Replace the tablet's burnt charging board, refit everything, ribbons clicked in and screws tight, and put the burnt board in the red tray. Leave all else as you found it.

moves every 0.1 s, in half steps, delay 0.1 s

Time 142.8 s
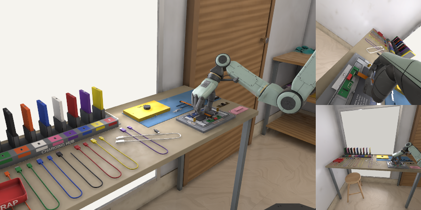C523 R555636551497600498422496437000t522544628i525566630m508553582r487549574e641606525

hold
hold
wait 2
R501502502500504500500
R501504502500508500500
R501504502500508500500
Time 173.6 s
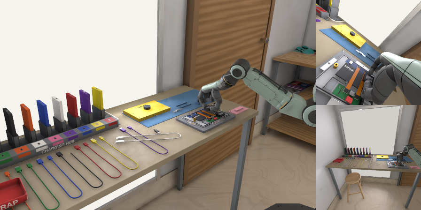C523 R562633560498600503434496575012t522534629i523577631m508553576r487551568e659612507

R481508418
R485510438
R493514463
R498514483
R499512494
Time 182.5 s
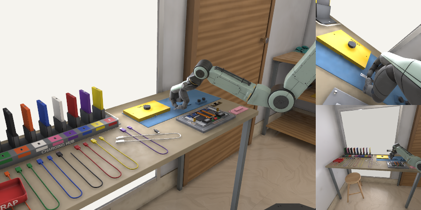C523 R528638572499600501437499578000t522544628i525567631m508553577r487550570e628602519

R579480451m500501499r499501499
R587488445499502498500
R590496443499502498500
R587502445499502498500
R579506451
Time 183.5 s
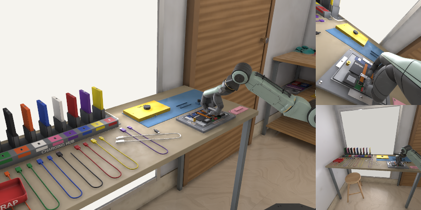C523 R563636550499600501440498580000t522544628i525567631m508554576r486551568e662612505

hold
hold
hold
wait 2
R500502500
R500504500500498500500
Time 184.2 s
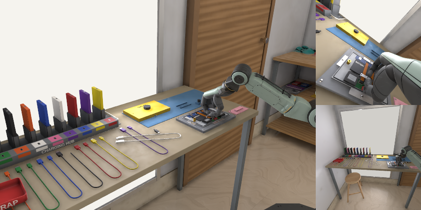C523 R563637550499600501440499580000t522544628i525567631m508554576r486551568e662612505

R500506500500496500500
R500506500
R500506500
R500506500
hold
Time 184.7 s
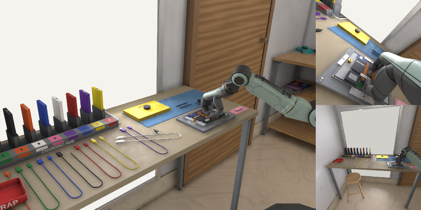C523 R563638550499600501438499579000t522544628i525567631m508554576r486551568e663612505

R500502500
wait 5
Rt501503499i501496498
Rt500499500i500499500
Ri500501500
Rt500499500
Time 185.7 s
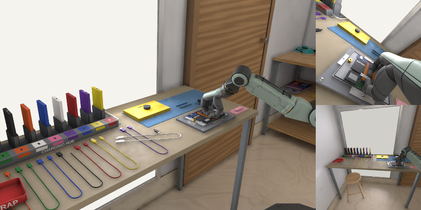C523 R563639550499600501438499579000t522543628i525567631m508554576r486551568e663612505

Rt500499500i500502500
hold
Rt500496500i499504500
Rt500495500
Ri500502500
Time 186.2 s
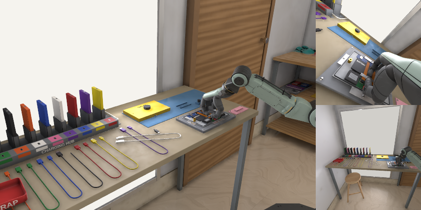C523 R563639550499600501438499579003t522540628i524571631m508554576r486551568e663612505

Rt500497501
Rt500496501i499503500m500499503r500499502
R500496500t500492501i499507500m500498508r500499506
R500490500t501488501i499509500m500498509r500499506
R499480498t501487500i499510499m499500507r501499507
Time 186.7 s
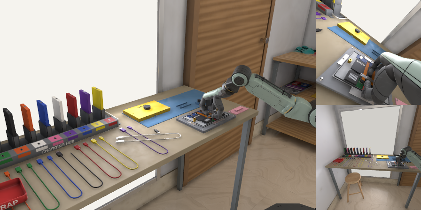C523 R563638550499600501438499579013t522532629i523577631m508552581r486550572e663612505

R496474500t500492500i499509499m499501506r501499506
R482472505500496500500t499498500r500499505
R465472511500494500500t499502500
R441476516500490500500t500502500m500500501
R419482521500486500500
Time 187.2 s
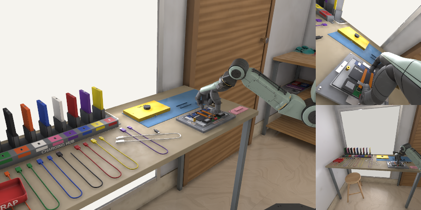C523 R558631551499600501436499577027t522524629i522587630m508553589r486549579e657611507

R407490524500486500500
R401496525500484500500
R401498525500484500500
R401498525501484502500
R399500526499484503500
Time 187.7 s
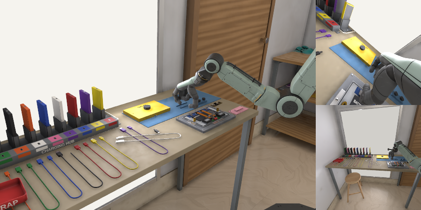C523 R531629558501600500425500566026t522525629i522587630m508553589r486549580e634605515

R399500526499484503500
R401500525501484502500
R401500525501484502500
R407500524501484502500
R415500523501486502500
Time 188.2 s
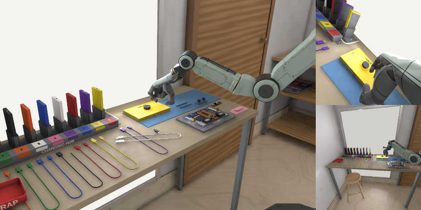C523 R504629565501600500416501554026t522525629i522587630m508553589r486549580e612592523

R429500520500488504500
R443498515500492504500
R464500509501494502500
R483500502
R496502500
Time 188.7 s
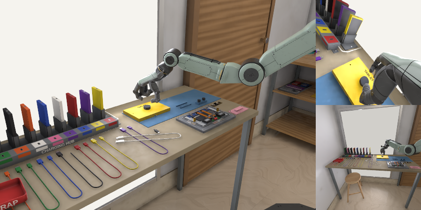C523 R488629569501600500411501546026t522525629i522588630m508553589r486549580e597577529

R500502500
R500504500
hold
hold
hold
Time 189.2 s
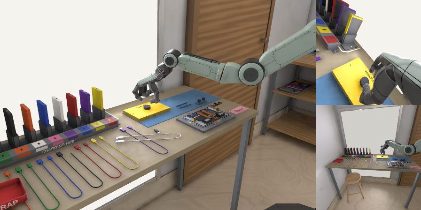C523 R488630569500600500411500546026t522525629i522587630m508553589r486549580e597577530

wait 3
Ri500501501
Rt500497507i498506509
Rt500486516i497518517
Rt499473518i498529516
Rt499469510i500527507
Rt499478502
Rt498490499i500506499
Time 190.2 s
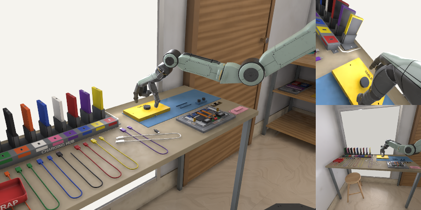C523 R488630569500600500411500546062t522503648i519615649m508553589r486549580e597577529

Ri500502500
Rt499499500
Rt500506501i500493502
R500502500t500510501i500490501
R503504501t500512501i500489501
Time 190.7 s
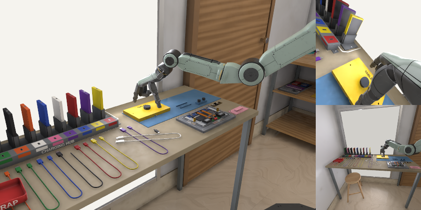C523 R488630569500600500411500546080t519489648i520623649m508553589r486549580e597577530

R503506501t500511500i500490500
R500508500t500510500i500490500
R500510500t500510500i500490500
R502510499t500511500i500490500
R502510499t500511500i500490500
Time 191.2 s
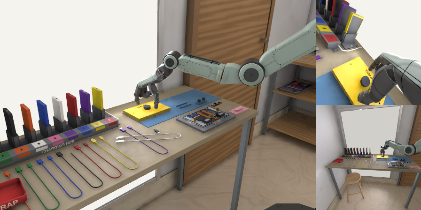C523 R488632569500600500411500546052t520507649i520604650m508553589r486549580e597577530

R500508500t500510500i500490500
R500506500t500509500i500490500
R500504500t500502500i500495500
Rt500502500i500496500
Rt500498500i499500500
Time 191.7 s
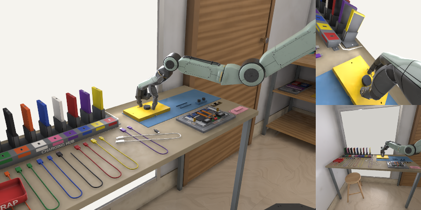C523 R488634569500600500411500546031t519522649i520590650m508553589r486549580e597578529

Rt500503499i500496499r500500499
Rt500501500i500499500r500499500
Rt500501500
Rt500505500i500495500m500500499r500500499
Rt500501500i500499500m500500501r501500500
Rt500503500i500498500m500500501
Rt500501500r500500501
Rt500504500i500496500
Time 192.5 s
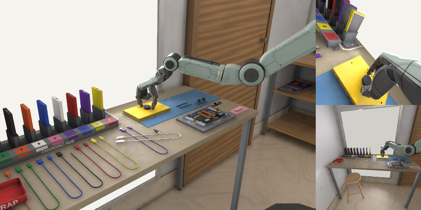C523 R488634569500600500411500546025t520525649i520587650m508552589r487548579e597578529

Rt500504500i500495500
Rt500504500i500495500
Rt500504500i500495500
Rt499504500i500495500
Rt500503499i500496499
Rt501510497i502489497m500500497r500500497
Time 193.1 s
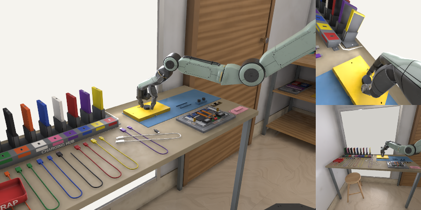C523 R488634569500600500411500546018t520530649i520581650m508552589r487548580e597578529

Rt502517496i503483495m500500496r500500496
R500500500t502519495i503483495m500500496
Ri502482495m500500496r500500497
Rt501519495m500500496r500500497
R500496500m500500496r500500497
R500492500m500500496r500501497
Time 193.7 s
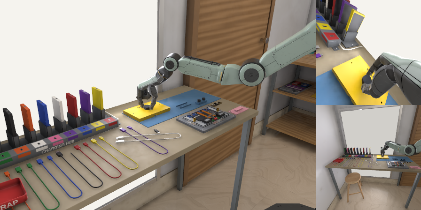C523 R488634569500600500411500546016t520531648i520580650m508553583r487548574e597578529

R500488500m500500496r500501497
R502480499
R505474497m500501497r500501497
R520470495
R538472492
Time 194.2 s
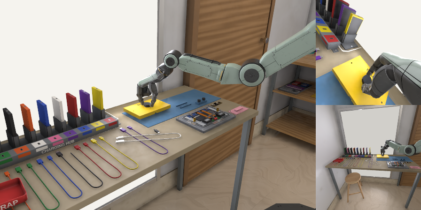C523 R488630569500600500411500546016t519531648i520580650m508553578r487549570e598578529

R559478488t502518496r500502499
R575484485
R585492482
R595498479
R603500477
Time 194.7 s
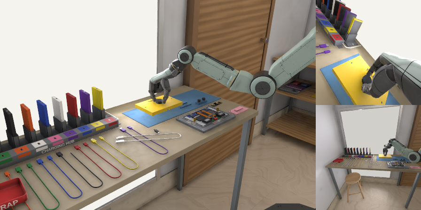C523 R505624565499600501411499546016t519531648i520580650m508554576r486552568e611591525

R604500479
R604502479
R603502477
R603502477
R604500479
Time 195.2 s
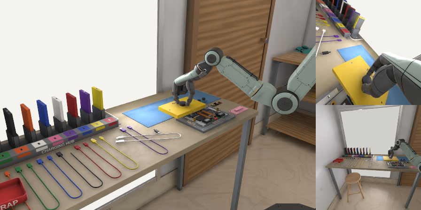C523 R531624560499600501411499546016t519531648i520580650m508554576r486552568e634605518

R595500479
R582502481
R559504488
R535506494
R516510496
